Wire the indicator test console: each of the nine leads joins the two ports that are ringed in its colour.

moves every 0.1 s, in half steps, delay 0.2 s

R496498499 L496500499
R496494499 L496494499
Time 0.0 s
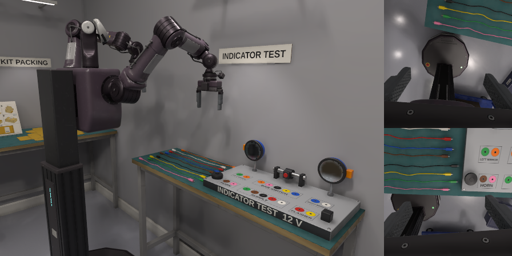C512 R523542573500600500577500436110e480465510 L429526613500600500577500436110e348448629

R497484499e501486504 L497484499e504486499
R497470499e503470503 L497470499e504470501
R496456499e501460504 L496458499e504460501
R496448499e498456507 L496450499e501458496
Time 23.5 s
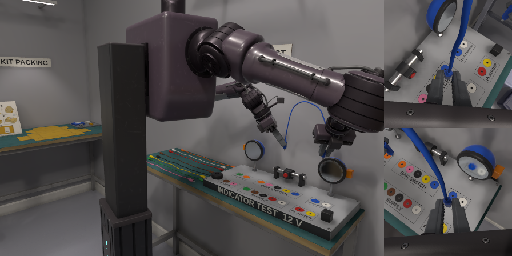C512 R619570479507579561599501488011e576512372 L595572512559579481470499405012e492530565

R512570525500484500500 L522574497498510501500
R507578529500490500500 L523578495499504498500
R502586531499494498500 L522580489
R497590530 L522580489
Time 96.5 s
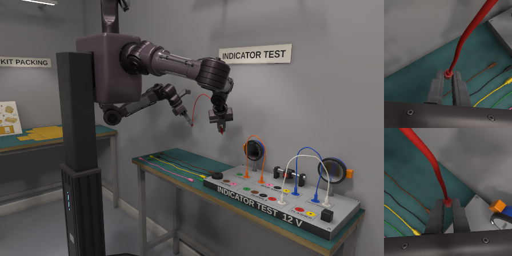C512 R540568584510581558599491494012e518500471 L503567617559580515518505402012e395559612

R499486503 L499490492
R498496501501500502500 L499496498
hold
hold
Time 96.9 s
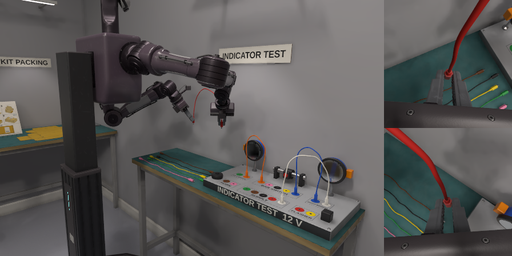C512 R540563585506579561600500490012e518499471 L504564614560579514523500403012e397559610

hold
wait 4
R496498501 B500498500
B499494498
B498487495
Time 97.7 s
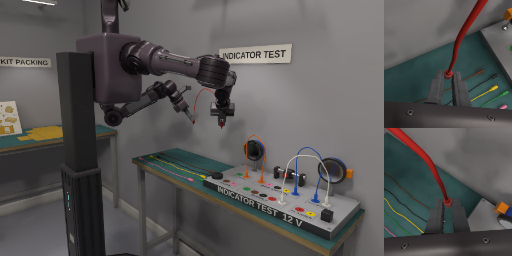C512 R540563585506579561600500490012e518499471 L505564614560579514523500403012e397559609

B497479493
R499500492502500499500 B497472491
B496466489
R501500496 B495461487
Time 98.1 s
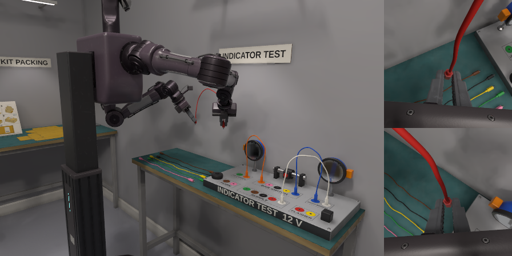C512 R544563578507579561599500489012e521499461 L509564607560579513521500402012e403559603

B494456486
B494452485
B493449484
B493446482
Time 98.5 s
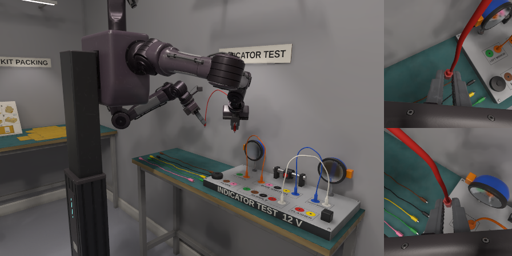C512 R556563557510579561599500485012e529499440 L523564587560579511517500402012e417559587

B492444481
B492443481
B492442481
B493442482
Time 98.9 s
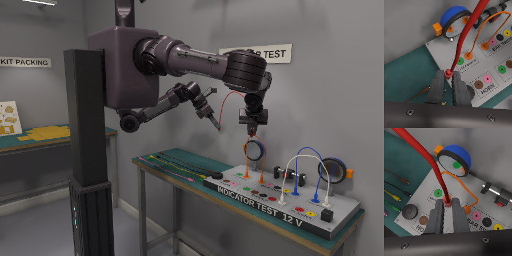C512 R569563532513579560598500480012e535499420 L537564564561579508513500401012e429559572

B493444482
B493447483
B493451484
B494455485
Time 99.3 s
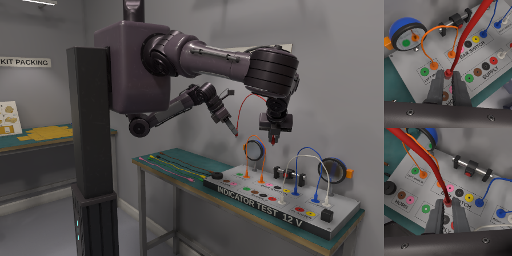C512 R584564498516579560596500474012e544499386 L554564532561579504506500400012e449559544

B494459486
B495464488
B496470490
B497477492
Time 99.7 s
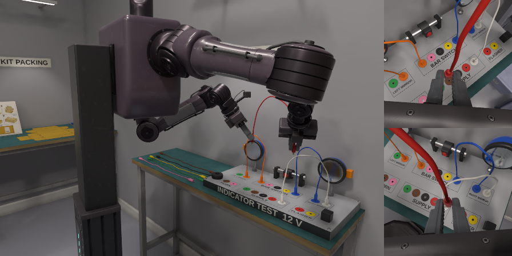C512 R593563474519579559595500469012e548499365 L565564510561579501502500400012e459559527

B498483495
B499490497
hold
hold
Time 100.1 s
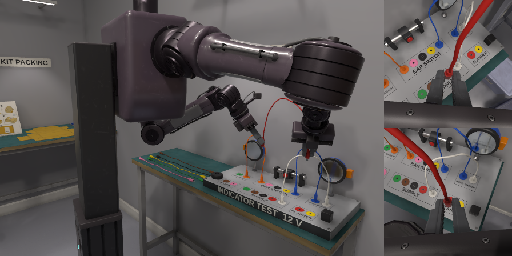C512 R597563462520579558595500467012e549499356 L570564498561579500500500400012e464559519

hold
hold
hold
hold
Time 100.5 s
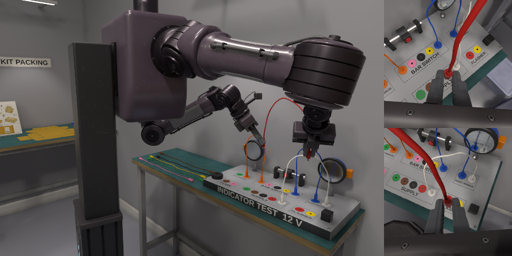C512 R597563463520579558595500467012e549499356 L569564499561579500500500400012e464559519

hold
hold
hold
R497502503500496500500 L494506502
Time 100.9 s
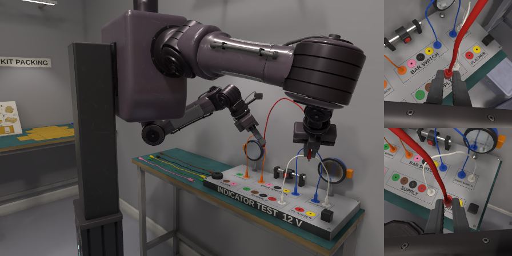C512 R597564462520579558594500467012e549499356 L570564498561579500499500400012e464559519

R499508503500492500500 L494516500
R501516502500488500500 L497530497497500499500
R501526504500484500500 L501542497
R503540510500482500500 L506556498497500499500
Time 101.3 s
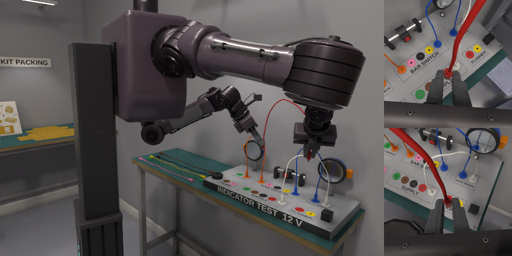C512 R598565462518579559596500471012e550500357 L569566498561579500500500400012e462558526

R503554516500482500500 L510566497496500499500
R502570520500484500500 L514576498
R504582524500488500500 L518584498
R503590528500492500500 L523586501
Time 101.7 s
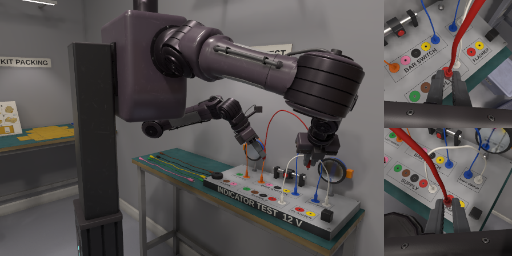C512 R599575465509579561599500485012e553507362 L571580497561579498500498400012e462553540

R502592531 L525582500
R499588530 L523574499
R500578527499500498500 L520562496
R499562521 L513548496
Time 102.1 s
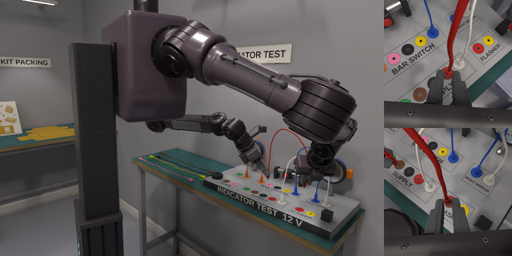C512 R600596471505579562599501490012e555518371 L577599497561579498500498400012e466551543

R497548516 L508538499
R497530509 L504522501
R497516505 L502512499e512496498
R499504503
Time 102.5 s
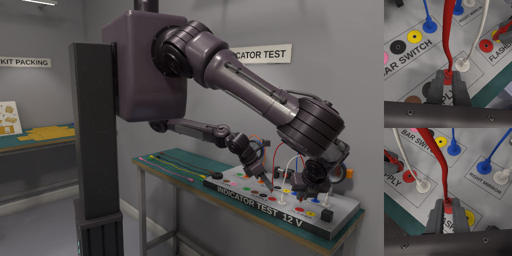C512 R600609476506579561600500490012e555524377 L581609497561579498500498400012e469551541

L496500501
hold
hold
hold
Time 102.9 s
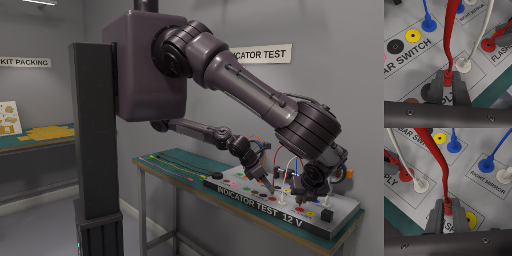C512 R600611476506579561599500490012e555525378 L581610497562579498500498400012e469550542

hold
R500498500
R499496498
hold
hold
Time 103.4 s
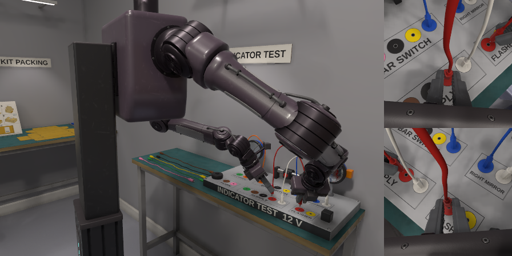C512 R600610476506579561599500490012e555525378 L581610497562579498500498400012e469550542

R498498501
hold
R498502501 L499502498
R496512501499500503500 L499510498
R496516501 L499512498
R496512501 L499512498
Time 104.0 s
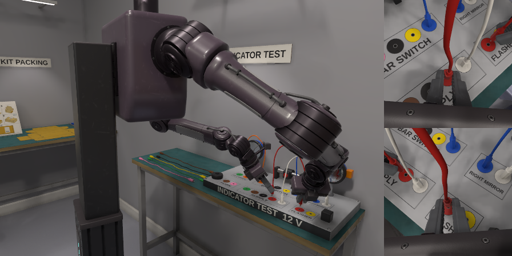C512 R601611476506579561599500490012e555525378 L581611497562579498500498400012e470550541

R497510499 L498510501
R496510499 L496510501
R495512497 L494512502501500502500
R494516496496500501500 L494516502
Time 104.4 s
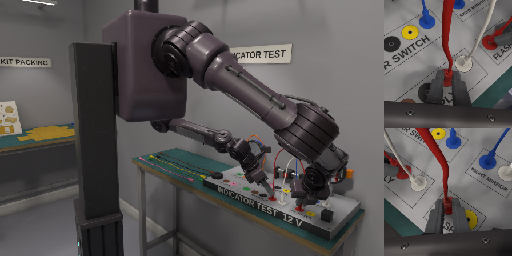C512 R601614476505579561599501490012e555526379 L581614496562579498500498400012e470550540

R494518496 L494516502501502504500
hold
L494512502501500504500
hold
